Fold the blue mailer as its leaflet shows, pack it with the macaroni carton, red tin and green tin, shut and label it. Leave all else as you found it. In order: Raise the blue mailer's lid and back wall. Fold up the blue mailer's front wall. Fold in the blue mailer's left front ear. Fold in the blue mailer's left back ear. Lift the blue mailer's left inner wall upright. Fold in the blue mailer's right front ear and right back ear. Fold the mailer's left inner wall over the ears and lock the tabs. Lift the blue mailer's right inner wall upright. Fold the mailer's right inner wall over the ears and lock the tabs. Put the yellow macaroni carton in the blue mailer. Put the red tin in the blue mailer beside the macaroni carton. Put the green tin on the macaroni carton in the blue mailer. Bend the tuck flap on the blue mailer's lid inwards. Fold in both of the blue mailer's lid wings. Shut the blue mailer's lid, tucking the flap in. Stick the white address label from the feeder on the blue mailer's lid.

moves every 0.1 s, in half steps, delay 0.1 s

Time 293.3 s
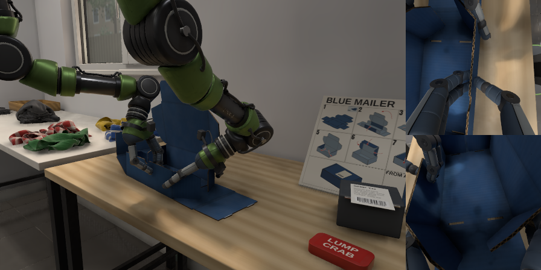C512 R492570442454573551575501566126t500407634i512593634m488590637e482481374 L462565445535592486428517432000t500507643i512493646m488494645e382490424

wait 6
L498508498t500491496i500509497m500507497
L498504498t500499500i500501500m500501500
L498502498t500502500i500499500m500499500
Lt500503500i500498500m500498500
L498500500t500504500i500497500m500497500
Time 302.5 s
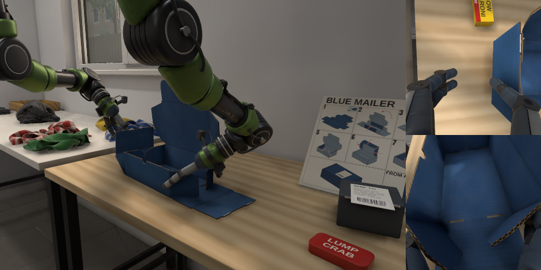C512 R492571442454573550575502566126t500408634i512592634m488594636e482481374 L425554505536592516566487426058t500538646i512463647m488463647e376490425

L538510466469516471500
L535510470469518471500
L535512470469518471500
L537512468471516473500t500502500
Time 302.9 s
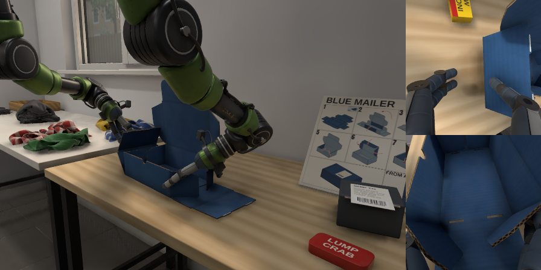C512 R492571442454573550575502566126t500408634i512592634m488594636e482481374 L432556499551586498555465424057t500537645i512463647m488463647e377489432

L540512462479512479500
L544508454
L548504446502500500500
L549502442512494511500
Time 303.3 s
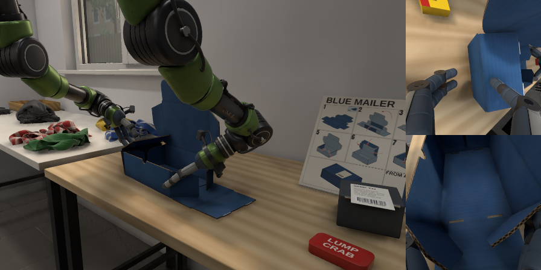C512 R492571442454573550575502566126t500408634i512592634m488594636e482481374 L438558494561578483544449426058t500539645i512463647m488463647e379488439

L547502442521488519500
L542502446525486523500
L530502461519488519500t500499501
hold
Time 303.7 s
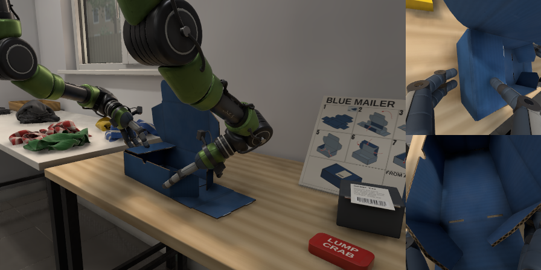C512 R492571442454573550575502566126t500408634i512592634m488594636e482481374 L447559484555583492551459424059t500539645i512463647m488463647e377490426

hold
L500498500502500500500
hold
Lt500499499
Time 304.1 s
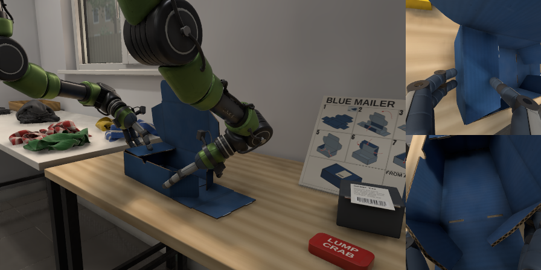C512 R492571442454573550575502566126t500408634i512592634m488594636e482481374 L449559482551586497555465424058t500538646i512463647m488463647e376490422

hold
L502508494506496504500
L507522488517492513500
L507536484523490517500
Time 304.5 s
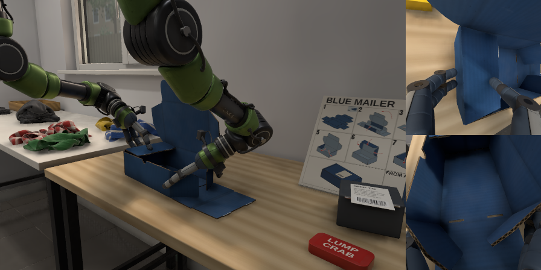C512 R492571442454573550575502566126t500408634i512592634m488594636e482481374 L449559482551586498556466424057t500538645i512463647m488463647e376490422

L505546488521490515500
L500540494514494511500
L498528498
L498512500t500501501
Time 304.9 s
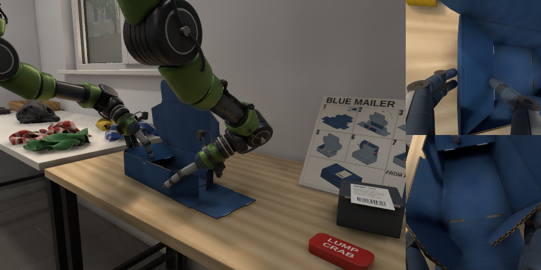C512 R492571442454573550575502566126t500408634i512592634m488594636e482481374 L450565480543590510562479424057t500537645i512463647m488463647e373490418

L498504500502500500500
hold
hold
L498500500i500504500m500504500
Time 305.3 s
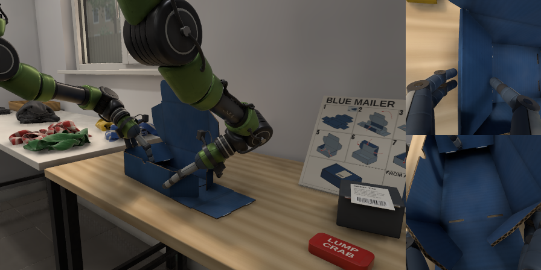C512 R492571442454573550575502566126t500408634i512592635m488594636e482481374 L450567480542590512562481424058t500539646i512463647m488463647e373490418

L496500502i500505500m500505500
L494502502i500505500m500505500
Li500505500m500505500
L494502500502498502500i500505500m500505500
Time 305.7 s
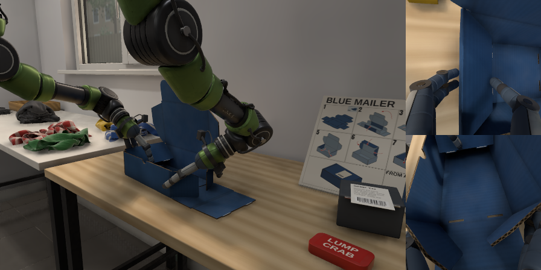C512 R492571442454573550575502566126t500408634i512592635m488594636e482481374 L449567481542590512562481424055t500539646i512467647m488467647e373490418

L494502500i500501500m500501500
L494502500t500487497i500507498m500508498
L494502500t500475494i500516496m500516496
L494502500t500469490i500522493m500522493
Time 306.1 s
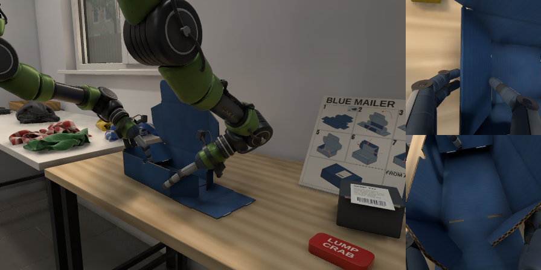C512 R492571442454573550575502566126t500408634i512592635m488594636e482481374 L449568481541590513563482424046t500534645i512471646m488471646e373490418

L494500500502500500500t500479493i500521494m500521494
Lt500483494i500524492m500525492
Ri500498501 L496500498
L496500498500500500500t500484494i500522493
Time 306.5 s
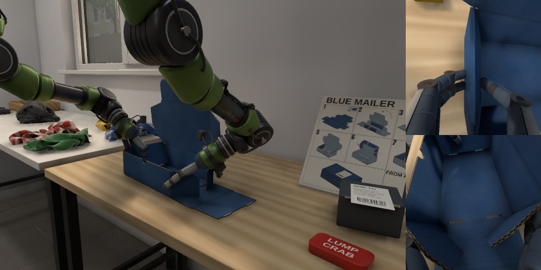C512 R492571442454573550574502567126t500407634i512592635m488594636e482481374 L448568482541590514563483424019t500518641i512482644m488482644e373490417

Ri500499501 L496500498t500483494i500519494
L496500498500500500500m500518493
L496500498t500483493
L494500498
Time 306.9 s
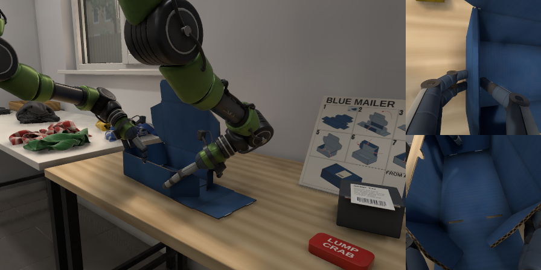C512 R492571442453573550574502567126t500407634i512592635m488594636e483481374 L447568482540590514563484424016t500518642i512484644m488485644e373490417

L494500498500498500500
hold
Lt500480492i500520492m500519493
L500498498500500500500
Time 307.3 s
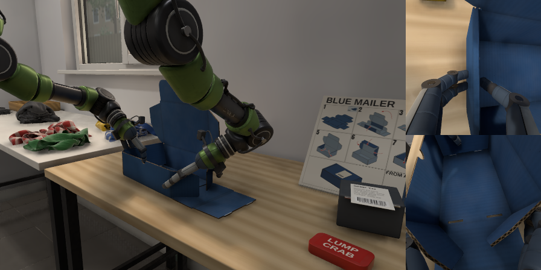C512 R492571442453573550574502567126t500407634i512591635m488594636e483481374 L446569482540590515564484425015t500518642i512485644m488486644e373490417

hold
L500498496
hold
hold
R508500492
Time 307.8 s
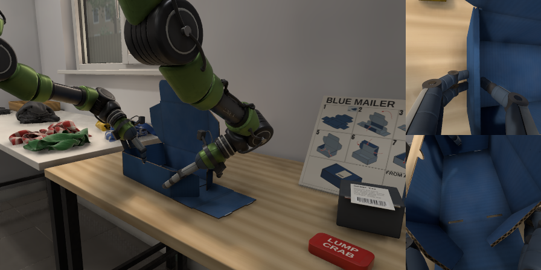C512 R492571442453573550574502567126t500407634i512591635m488594636e483481374 L446569482540591515564485425014t500517643i512486644m488486644e373490417

R517500483
R525500475
R525498473 Lt500479490i500519492m500518492
R519498481
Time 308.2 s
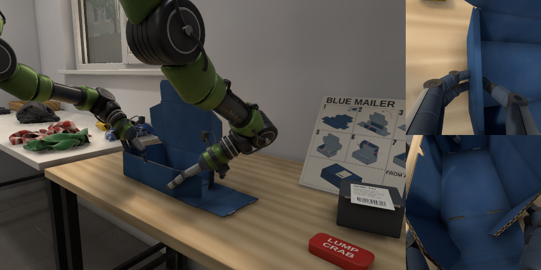C512 R495571440454573550575502566126t500409635i512591636m488594636e483481373 L446569482540591515564484425012t500517643i512488644m488489644e373490417

R511498488
hold
hold
Lt500478490m500515494
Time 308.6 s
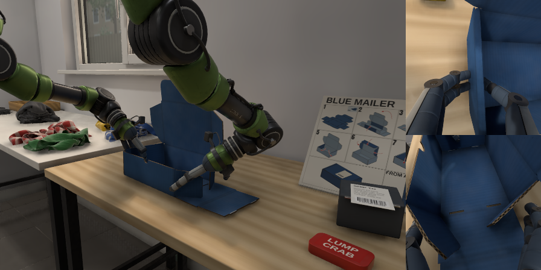C512 R497571438454573550575502566126t500409635i512591636m488594636e484481372 L446569482540591515564484425011t500517643i512489644m488490644e373490417

hold
hold
hold
L500498500498500500500
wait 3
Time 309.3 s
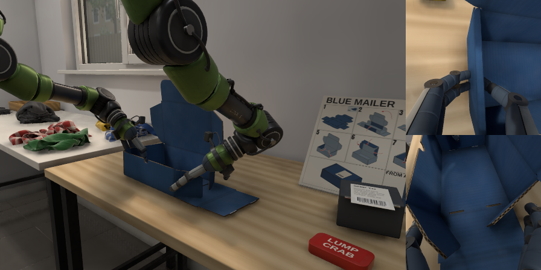C512 R497571438454573550575502566126t500409635i512591636m488594636e484481372 L446569482540591515564484425011t500517643i512489644m488490644e373490417

R500496496504500498500t500505504i500494505m500502497
R502494494506502498500t500511508i500488509m500495501
R504492492510502498500t500511508i500487509
R504492492510500498500t500512507i500485507m500493503
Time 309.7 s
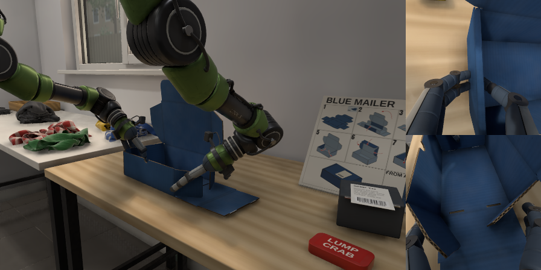C512 R497570438454573551575500566126t500414639i512586640m488593636e484481371 L446569482539591514564484425010t500517643i512489644m488490644e373490417

R502494492510500496500t500513504i500484504m500489507
R502494494510500496500t500514502i500487502m500488508
Rt500512500i500488500m500489507
Rt500498500i500503500m500488504 Lt500483494i500513495m500511496
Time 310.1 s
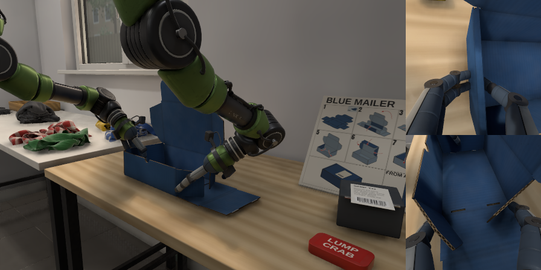C512 R498570437455571555575496566126t500427645i512570647m488584641e482483368 L446569482539591514564484425010t500517643i512489644m488490644e373490417

R498500500t500494500m500487502 L498500498t500486495i500511496m500508497
R496500502m500489501
R496500502m500488500
R496500502m500488500 Lt500484494i500513496m500510497
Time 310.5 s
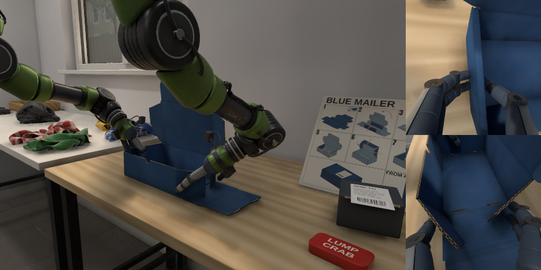C512 R498569437456570557575494566124t500428645i512570647m488568647e481483368 L446569482539591514564484425011t500517644i512489644m488490644e373490417

R496500502m500489500
R496500502t500501500m500495500
R496500502t500511503i500491502m500496501
R496502502t500507503i500495502m500501501
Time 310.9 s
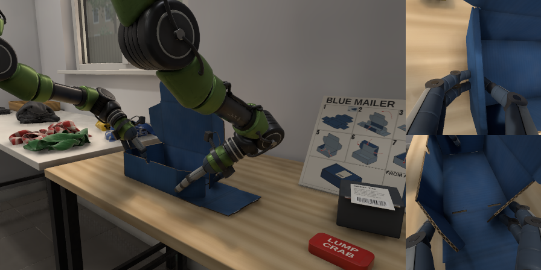C512 R498570437456570557575494566118t500427645i512571647m488554647e481483368 L446569482540591514564484425011t500518644i512489645m488490645e373490417

R496502502t500507501i500494501m500499500
Lt500481491i500515493m500513494
R496500504t500504500 Lt500479490i500518492m500515493
R496500504t500504501i500497500m500499500 Lt500476488i500520491m500517492
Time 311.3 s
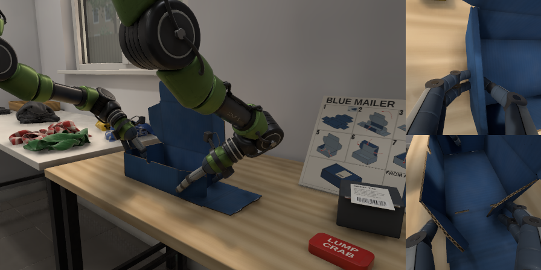C512 R497570437456570556575494566108t500433647i512565648m488552647e482483369 L446569482539591515564484425011t500517644i512489645m488490645e373490417

R494500504t500505501i500497500m500498500 Li500519491m500516492
R494500504i500497500
hold
hold
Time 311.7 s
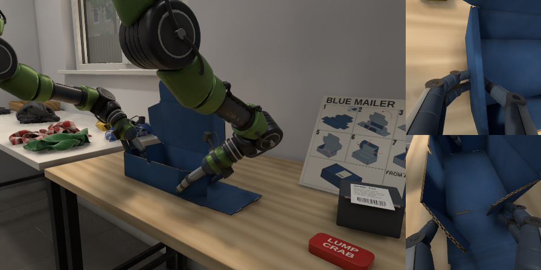C512 R497570438455570556575495566105t500435647i512563648m488551647e482483369 L446569482539591515564484425009t500516644i512489645m488491645e373490417

hold
R505500482
R514500461502500500500
R523500443502498500500t500504500i500497500m500498500
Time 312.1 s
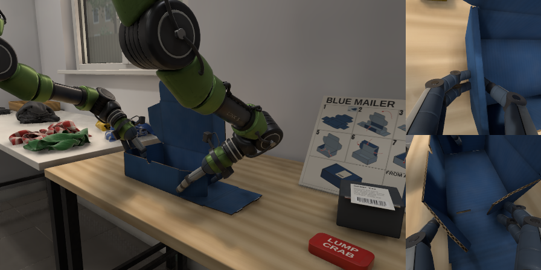C512 R497570437455570556575494566102t500437647i512562647m488551647e482483369 L446569482539591515564484425009t500516644i512489644m488491644e373490417

R525500439500496500500t500504500m500497500 Lt500480490i500517492m500513494
R520498455500496500500t500504500i500496500m500496500 Lt500485493i500512495m500509496
Rt500502498i500496499m500499499
Rt500507498i500491499
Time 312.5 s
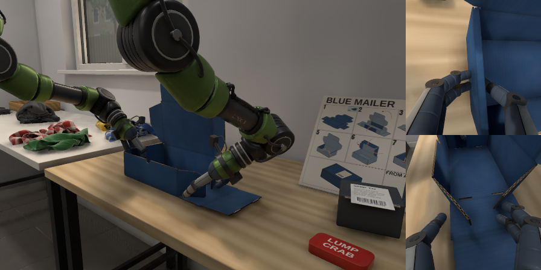C512 R501570428454569556574494567094t500442647i512559647m488548647e481484365 L446569482539591514564484425009t500517644i512490644m488491644e373490417

Rt500508499i500490499m500501500
Rt500511500i500492500m500491500
Rt500502500i500499500m500500501
Rt500501500i500499500m500502500
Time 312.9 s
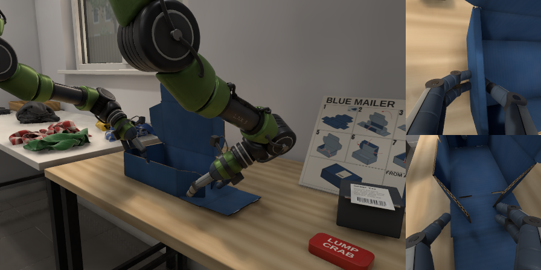C512 R501570428454569556573494568078t500451646i512549647m488544647e482484365 L446569482540591514564484425009t500517644i512490644m488491644e373490417

hold
hold
R522496505500502500500
R541496514500504500500
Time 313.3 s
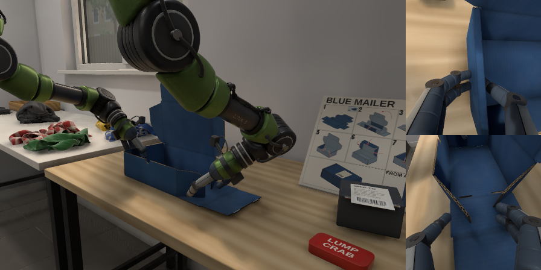C512 R501570428454569556573494568080t500451646i512548646m488548647e482484365 L446569482540591514564484425009t500517644i512490644m488491644e373490417

R541494530500502500500
R516498541500498500500
R490498544500496500500
R474500541500494498500
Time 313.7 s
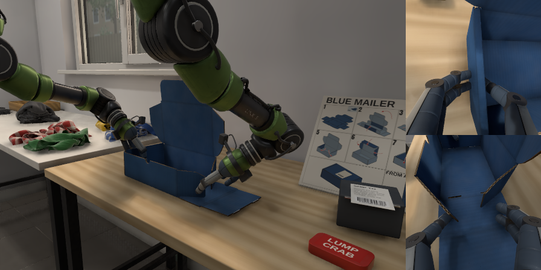C512 R507570433454569556574494567080t500451646i512548646m488548647e489480370 L446569482539591514564484425009t500517644i512490644m488491644e373490417

R466500539500494498500
R464498536
R462500536500496500500
R462500534
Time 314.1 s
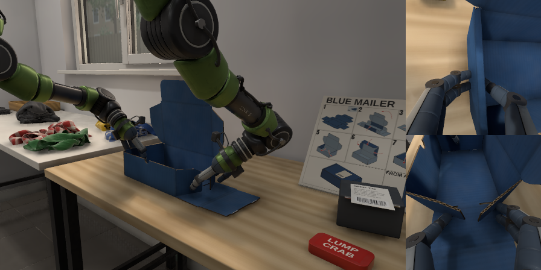C512 R502570439453570554571494570080t500451646i512548646m488548647e489478374 L446569482540591514564484425009t500516644i512489644m488491644e373490417

R461502532 Lt500482492i500514494m500512495
R459502530 Lt500480490i500517493m500514494
R459502528 Lt500477488i500519491m500516492
R463502524 Lm500516493
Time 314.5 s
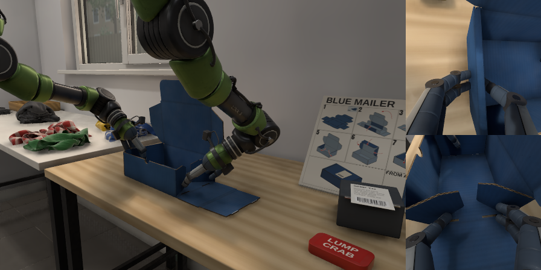C512 R496571445453570554571494570080t500451646i512548646m488548647e487478377 L446569482539591514564484425009t500516644i512489644m488491644e373490417

R473500517 Lt500478489
hold
R494498504
hold
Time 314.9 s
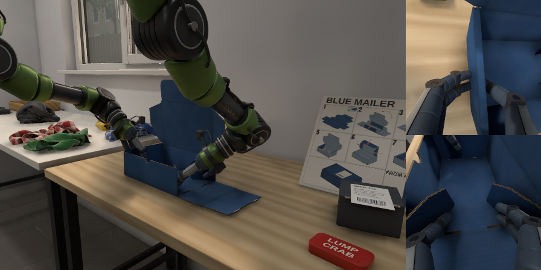C512 R492571448453570554571494570079t500451646i512548646m488548647e485479378 L446569482539591514564484425008t500516643i512490644m488492644e373490417

R496498500t500499500
R496498500
Ri500501501
R496498502
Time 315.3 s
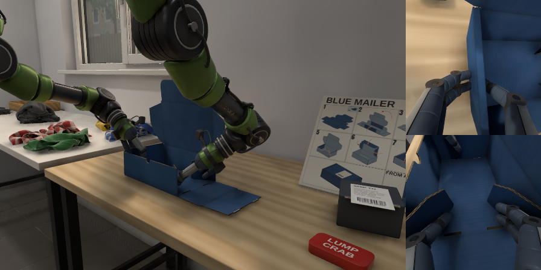C512 R491571448453570554571494570079t500451646i512548646m488548647e485479378 L446569482539591514564484425008t500516643i512490644m488492644e373490417

Lt500480491i500516493m500513495
Lt500486494i500512495m500508497
R496500500
hold
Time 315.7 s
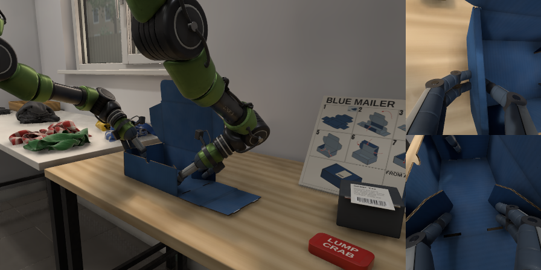C512 R491571448453570554571494570080t500451646i512548647m488548647e485479378 L446569482539591514564484425008t500516644i512490644m488491644e373490417

Ri500501499
R498498500
hold
Rt500498500
hold
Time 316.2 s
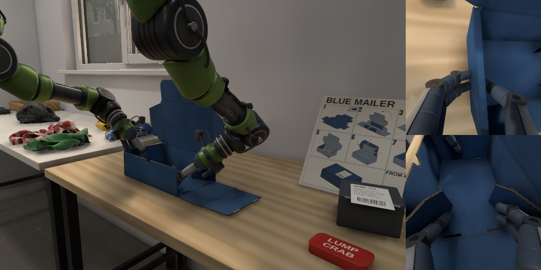C512 R491571448452570554571494570080t500451646i512547646m488548647e485479378 L446569482539591514564484425008t500516644i512490644m488491644e373490417

hold
hold
R498480496500500490500t500508500i500492500m500492500
R498462492499502482500t500512500i500488500m500488500
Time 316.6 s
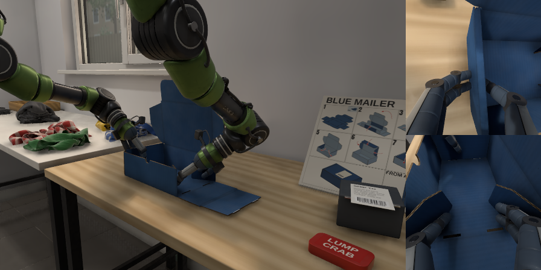C512 R491571448453570554571494570080t500451646i512547646m488548647e485479379 L446569482539591514564484425008t500516644i512490644m488491644e373490417

R497446488497502474500t500512500i500488500m500488500
R495432484495504468500t500512500i500488500m500488500
R495420484496506462500t500512500i500488500m500488500
R489422485496516462500t500512500i500488500m500488500
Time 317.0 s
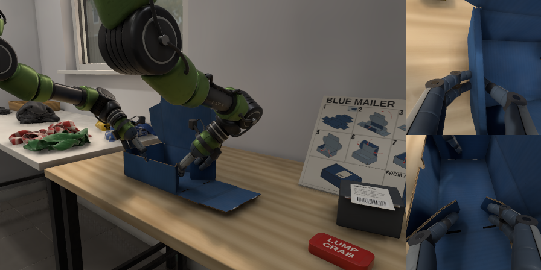C512 R491562447464577553570485570050t500466646i512532646m488534647e474485368 L446569482540591514564484425008t500516644i512490644m488491644e373490417

R480436493495526468500t500512500i500488500m500488500
R472456499497538478500t500513500i500488500m500488500 Lt500483492i500514494m500511495
R468472503499544484500t500502500i500499500m500499500 Lt500480490i500516493m500513494
R464482504499548488500t500516494i500488496m500488496 Lt500477488i500518491m500515493
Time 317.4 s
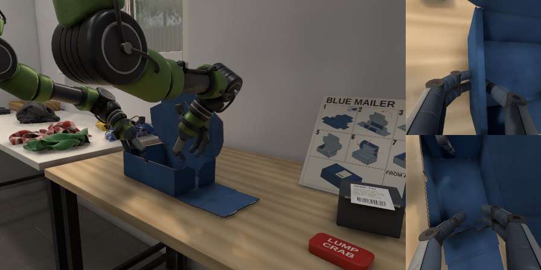C512 R488553446487583554576473559021t500481646i512518647m488520647e463489356 L446569482540591514564484425008t500516644i512490644m488491644e373490417

R462486504498548490500t500504500i500496500m500495500 Li500517492
R462486506498548490500t500509497i500493498m500492498 Li500518492m500515494
R464486506498548490500t500517492i500486495m500486495
R464486506498548490500t500502500i500498500m500498500
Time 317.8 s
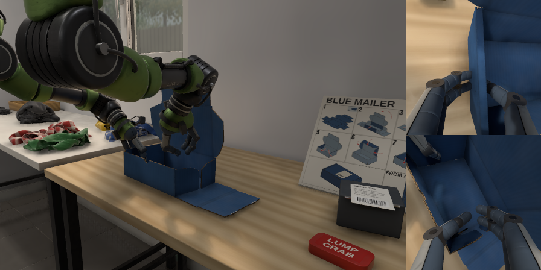C512 R483550447508584553588469536005t500490643i512512645m488512645e456490347 L446569482539591514564484425007t500515643i512491644m488492644e373490417

R464486506498548490500t500491504i500505503m500504503
R464486506500548490500
R464488506498548490500
R466490508500548494500
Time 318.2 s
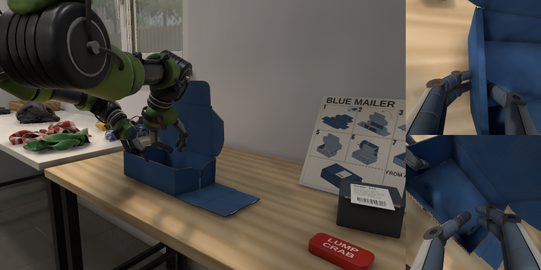C512 R477548448527584548592463512010t500486645i512513646m488513647e454490341 L446569482539591514564484425006t500515643i512491644m488492644e373490417

R467492515502548500500m500501500
R475500521505542512500
R483508527511532527500
R493516532514522537500
